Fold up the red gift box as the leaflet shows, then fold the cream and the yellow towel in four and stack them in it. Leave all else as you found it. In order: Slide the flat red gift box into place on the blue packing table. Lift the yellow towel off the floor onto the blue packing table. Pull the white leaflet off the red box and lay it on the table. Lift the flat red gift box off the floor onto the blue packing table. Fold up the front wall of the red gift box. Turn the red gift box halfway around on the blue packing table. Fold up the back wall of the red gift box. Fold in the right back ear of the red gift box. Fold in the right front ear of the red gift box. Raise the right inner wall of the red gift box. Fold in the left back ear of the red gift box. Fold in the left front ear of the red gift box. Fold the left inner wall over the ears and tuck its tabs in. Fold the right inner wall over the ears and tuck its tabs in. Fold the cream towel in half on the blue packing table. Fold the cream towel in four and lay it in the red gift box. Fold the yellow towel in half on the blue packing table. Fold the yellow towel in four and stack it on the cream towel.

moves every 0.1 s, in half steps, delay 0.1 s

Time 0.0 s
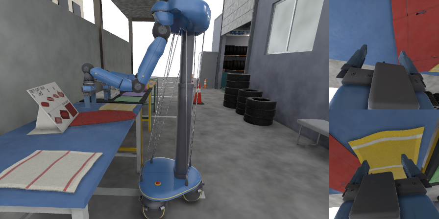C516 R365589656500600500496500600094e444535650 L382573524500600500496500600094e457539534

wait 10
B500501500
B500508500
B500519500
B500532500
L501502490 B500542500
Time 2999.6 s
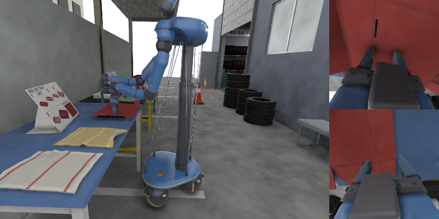C516 R364598661504600500400504499077e440546671 L398609604500600500497500600056e472561579

R490512566
R493518564
R495526560
R497532544
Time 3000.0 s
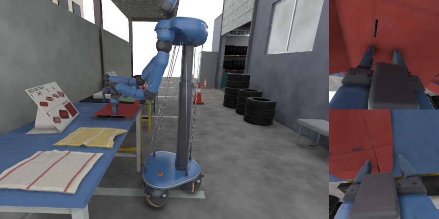C516 R363602675504600500400504498077e440547677 L398609604500600500497500600056e472561579

R497536525
R496534509
R497526502
R497514499
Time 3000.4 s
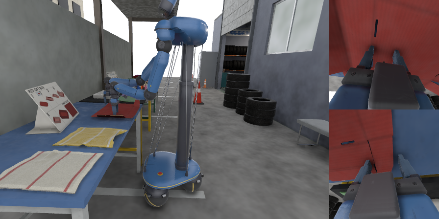C516 R363608678504600500400504498078e440547679 L398609604500600500497500600056e472561579

hold
hold
R497504499500502500496
hold
R499504498498500501496
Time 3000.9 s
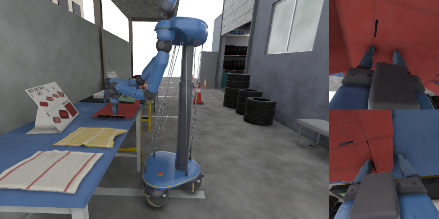C516 R363609678504600500400504499077e440547679 L398609604500600500497500600056e472561579

R496504498498500501496
R497504499500500500500
R497504499500500500496
hold
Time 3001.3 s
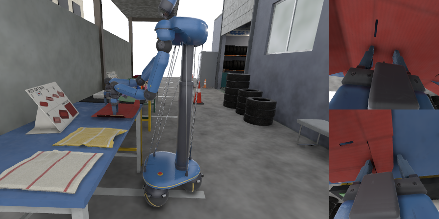C516 R363609678504600500400504499073e440547679 L398609604500600500497500600056e472561579

R497502499500500500496
hold
R496504498500500500496
hold
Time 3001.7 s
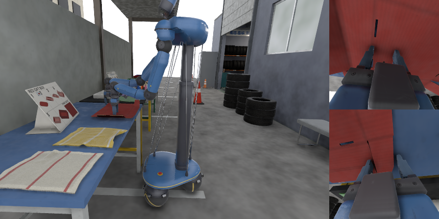C516 R363609678504600500400504499067e440547679 L398609604500600500497500600056e472561579

R497504499500500500496
hold
R496502500500500500496
hold
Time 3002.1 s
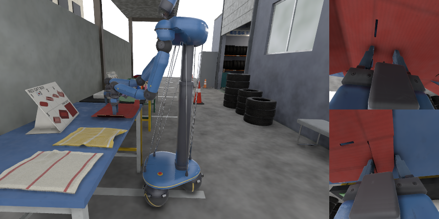C516 R363609678504600500400504499062e440547679 L398609604500600500497500600056e472561579

R497504499500500500496
R497504499
R497504499500500500496
hold
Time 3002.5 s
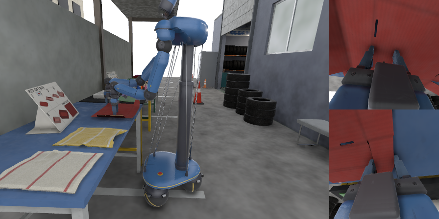C516 R363609678504600500400504499054e440547679 L398609604500600500497500600056e472561579

hold
hold
R497504499500500500496
R497504499500500500505
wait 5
R497502499500500504500
R497500499501500509500
R497500499500500512500
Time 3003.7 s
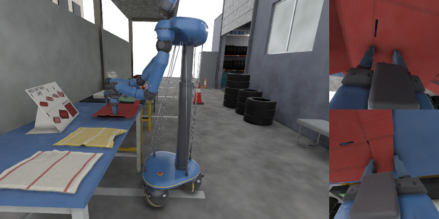C516 R363608678501600500400501499053e442548679 L398609604500600500497500600056e472561579

R497498499499500517500
R497498499501500523500
R497496499500500526500
R499494498499500529500
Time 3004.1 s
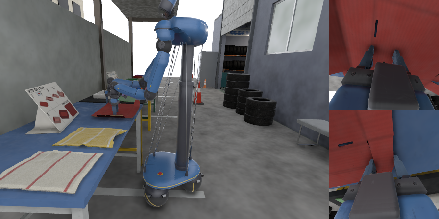C516 R363607678487599500401487499053e451554679 L398609604500600500497500600056e472561579

R500494500499500532500
R502494499500498533500
R502494499500498533500
R502496499500500533500
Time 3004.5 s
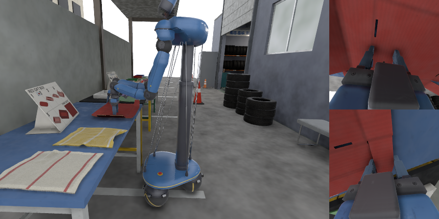C516 R363605678464593500407464499052e465560679 L398609604500600500497500600056e472561579

R503494501499500532496
R502496499499500524500
R500500500499500513496
R497504499
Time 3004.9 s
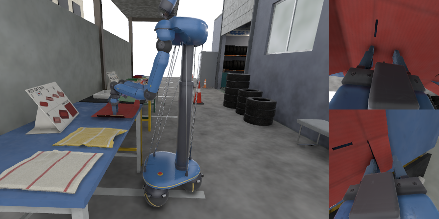C516 R365604678446584500416446499044e476563679 L398609604500600500497500600056e472561579

R494504499500500500496
hold
R497502499500500500496
hold
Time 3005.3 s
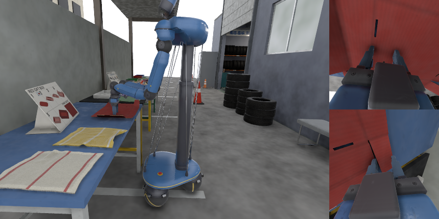C516 R365604678446584499416446499037e476563679 L397609604500600500496500600056e472561579

R496502500500500500496
hold
R496502500500500500496
hold
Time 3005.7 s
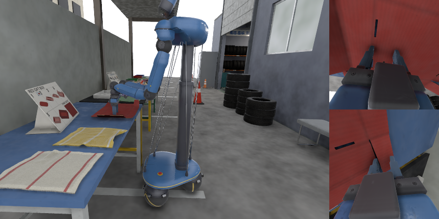C516 R365604678446584499416446499029e476563679 L397609604500600500496500600056e472561579

R496502498500500500496
hold
R496502500500500500496
hold
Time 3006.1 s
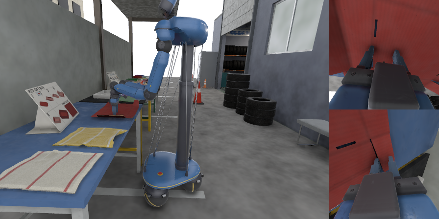C516 R365604678446584499416446499022e476563679 L397609604500600500496500600056e472561579

R496500500500500500496
hold
R496502498500500500496
hold
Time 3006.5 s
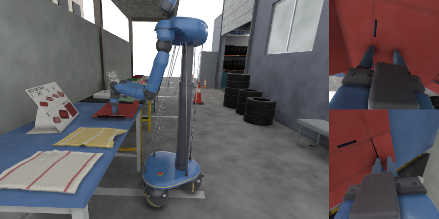C516 R365604678446584499416446499015e476563679 L397609604500600500496500600056e472561579

R496502500500500500495
hold
R496502500500500500497
hold
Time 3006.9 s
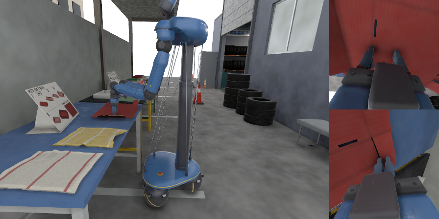C516 R365604678446584499416446499006e476563679 L397609604500600500496500600056e472561579

R496500498501500502497
hold
hold
hold
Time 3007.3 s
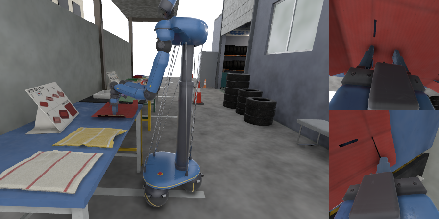C516 R365604678445584499416445499000e476563679 L397609604500600500496500600056e472561579

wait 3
R500498500 L504508500502502499538
R500494500 L503498501
R503488501 L503492505502510499500
R507482500 L500486512500520500500
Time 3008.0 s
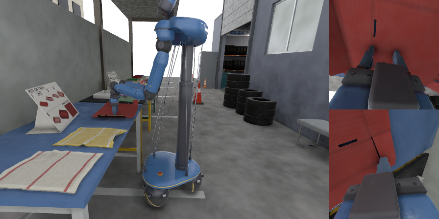C516 R365603678445584499416445499000e476563679 L397609604500600500496500600056e473561579

R510478501 L501486516500528500500
R510476501 L500492519500532500500
R510476501 L498496520501534502500
R510476501 L498498520501536502500
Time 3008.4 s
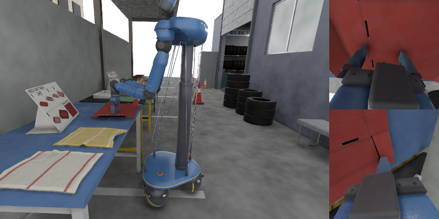C516 R367598678445584499416445499000e478563679 L398606608500600500519500598094e471561580

R513478501 L500500519500536500500
R518480503 L500500519500536500500
R524482504 L499498522500536500500
R525486503 L499498522500534500500
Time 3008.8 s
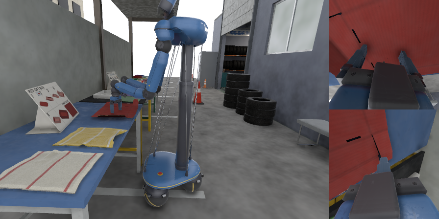C516 R370593679445584499416445499000e480564679 L397606612500600500545500589094e470560582

R524490504 L500500519500534500500
R525494506 L500502519500534500500
R527494505 L500500519502534499500
R527494505 L498498520502536499500
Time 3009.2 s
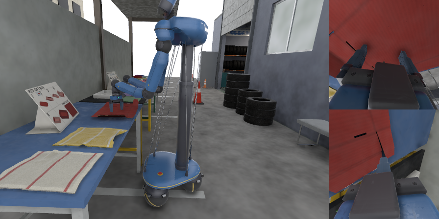C516 R376591680445584499416445499000e485564679 L397606617500600500567500574094e469559584

R527496505 L499500522500536500500
R527494505 L501500521500534500500
R527494505 L500500519500534500500
R527494505 L500500519500534500500
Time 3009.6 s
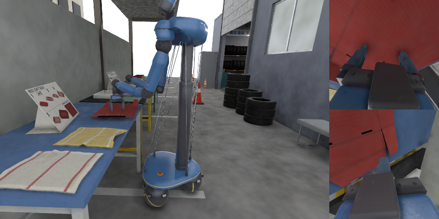C516 R382590681445584499416445499000e491565679 L397606621501600501585499553094e467559586

R527494505 L501500521501534502500
R527494505 L499500522501536502500
R528494503 L498500520500536500500
R525494503 L498500520500534500500
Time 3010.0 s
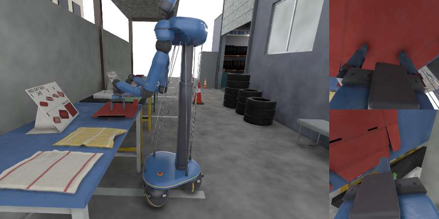C516 R388589682445584499416445499000e496565679 L397606626500600501596499528094e466558588

R521496503 L501502516500530500500
R519496504 L500504514500524500500
R515496502 L499510510500516500500
R510498501 L500512504500508500500
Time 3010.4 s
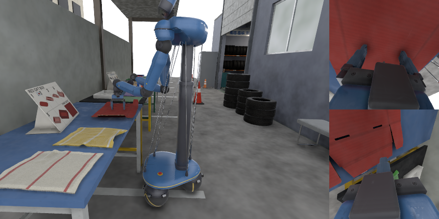C516 R392587682445584499416445499000e500564678 L397607629501600500600499507094e465557589

L500508500
R501500502
hold
hold
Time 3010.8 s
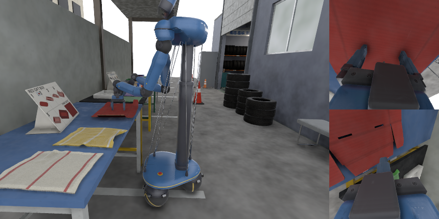C516 R393587682445584499416445499000e501564678 L397608629501600500600499505094e465557589

hold
hold
R502498499
R502496499
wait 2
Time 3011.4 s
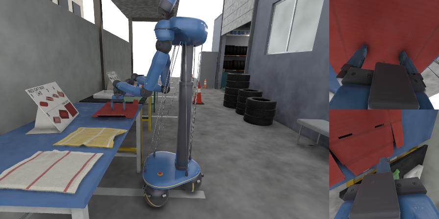C516 R393587682445584499416445499000e501564678 L397608629501600500600499506094e465557589

hold
L500504500
L500506500
L500508500
hold
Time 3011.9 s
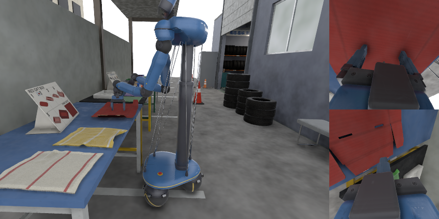C516 R394587682445584499416445499000e501564678 L397609629501600500600499506094e465557589

R500500500 L502508499
L502508499
hold
hold
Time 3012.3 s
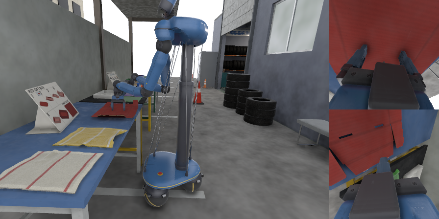C516 R394587682445584499416445499000e501564678 L397609629500600500600500506094e466557589

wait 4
L503508501
L507506500
L512506500502502499500
L517506501
L523504502499502498500
L529504501499502498500
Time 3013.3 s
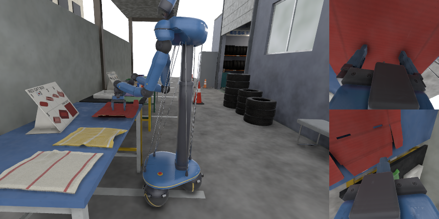C516 R394587682445584499416445499000e501564678 L399609630500600501600500505094e468558588

L529504501502504499500
L529506501
L529506501
L529506501499502498500
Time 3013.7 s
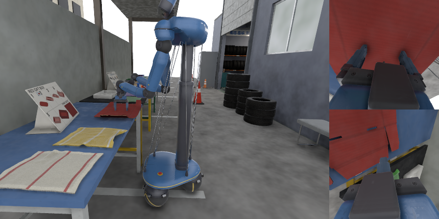C516 R394587682445584499416445499000e501564678 L405609630500600501600500503094e472560587

L529504501499504498500
L529506501
L529506501502504499500
L529506501
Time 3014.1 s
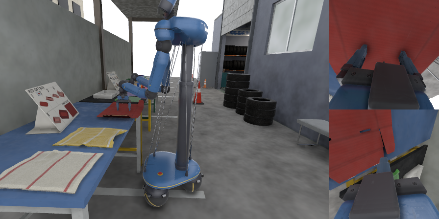C516 R394587682445584499416445499000e501564678 L410609630500600500600500501094e476561585

L527506502
L524506501499502498500
L519506500
L514506500502502499500
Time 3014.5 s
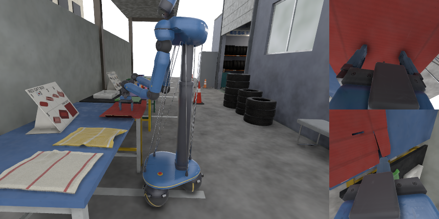C516 R394587682445584499416445499000e501564678 L415609630500600500600500499094e480562583

hold
hold
L504506500
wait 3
L500506500 B498500500
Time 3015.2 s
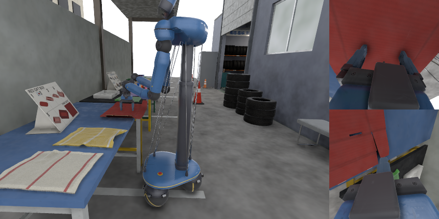C516 R394587682445584499416445499000e501564678 L416609630500600501600500498094e480562583

L494506499 B496500500
L490506499 B494500500
L487506499 B492500500
L483506499 B490500500
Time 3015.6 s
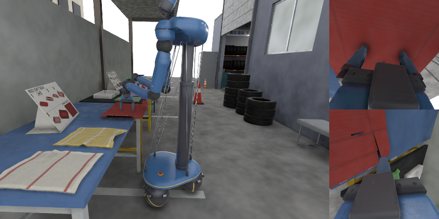C516 R396587682445584499416445499000e503564678 L416609630500600501600500498094e481562584

L480506498 B489500500
L477506498 B488500500
L476506499 B487500500
L473506498 B486500500
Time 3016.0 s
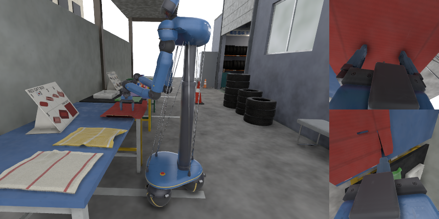C516 R401587683445584499416445499000e509564679 L416609630500600501600500498094e482561586

L472506497 B485499500
L470506498 B484499500
L470506498 B484500500
L471506499 B485500500
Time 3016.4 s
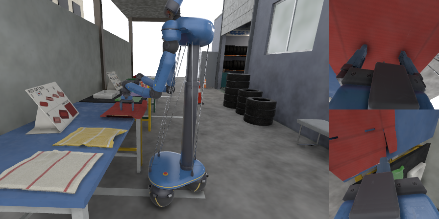C516 R407587683445584499416445499000e516564679 L416609630500600501600500498094e484559588

L470506498 B485500500
L470506498 B485500500
L473506498 B486500500
L476506499 B487500500
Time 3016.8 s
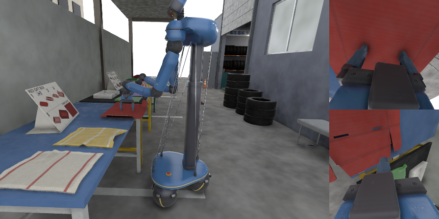C516 R414587683445584499416445499000e522564679 L417609630500600501600500498094e485557590

L477506498 B489500500
L480506498 B490500500
L483506499 B492500501
L487506499 B493500501
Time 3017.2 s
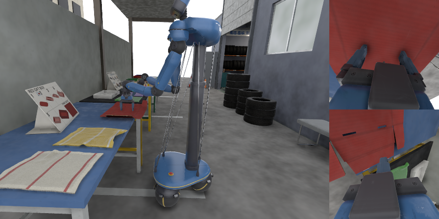C516 R419587683445584499416445499000e527564679 L417609630500600501600500498094e486555591

L491506496 B495500500
L493506497 B497500500
hold
hold
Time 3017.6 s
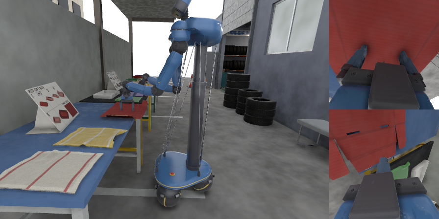C516 R421587683445584499416445499000e528564679 L417609630500600501600500498094e487554592

hold
L501510497
L501516497499500498500
L501520497
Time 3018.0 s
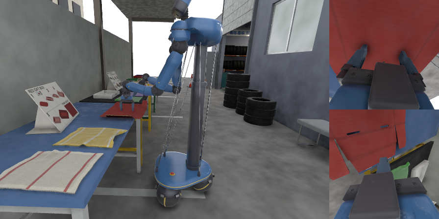C516 R421587683445584499416445499000e528564679 L416609630500600501600500498094e486554592

L501522497
hold
L501524497
hold
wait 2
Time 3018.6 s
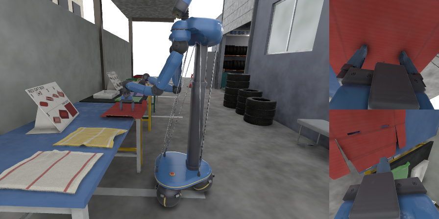C516 R421587683445584499416445499000e528564679 L416609630500600500600500498094e486554592

R502500499500500500540
R508498495501500502540
R516496492499500503540
R524496489499502503540
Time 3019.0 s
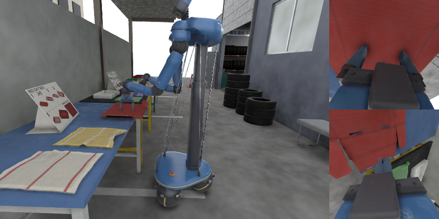C516 R423586682444583499417444499011e530564679 L416609630500600500600500498094e486554592

R530494488500502504531
R535492485500502504500
R538490485500502504500
R538492485499500506500
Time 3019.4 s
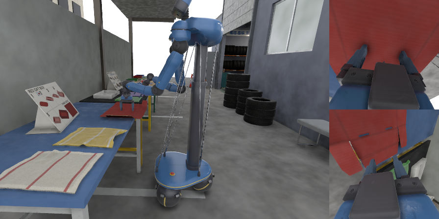C516 R432584679441581500419441500050e542562680 L416609630500600500600500498094e486554592

R538492485499500506500
R537492484499502506500
R537494484500502504500
R535500487500502504500
